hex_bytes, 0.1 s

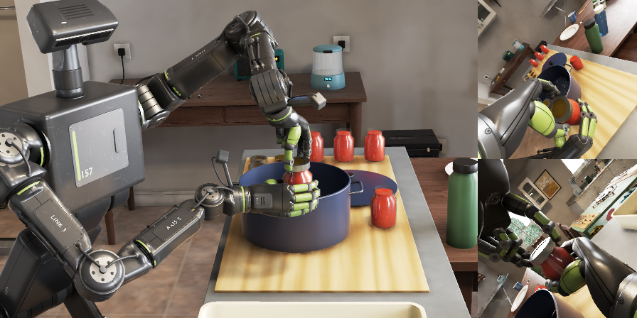R 115 609 1562, 70 7 71, 71 -5 -70, 49, tips 16 13 124, 21 77 125, 4 77 125, -12 80 121, -27 85 110. L 101 549 1549, 0 100 1, -43 1 -90, 65, tips 15 -7 124, 23 -87 125, 6 -87 125, -10 -40 66, -21 -39 60. Base. Camera 1634, -2 33 94, 100 5 0

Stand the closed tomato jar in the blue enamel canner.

7FD804803800800800A428008008008008008008008008008008008008008008008008008008088077BF544800800800800800800800800800800800800800800800800800800
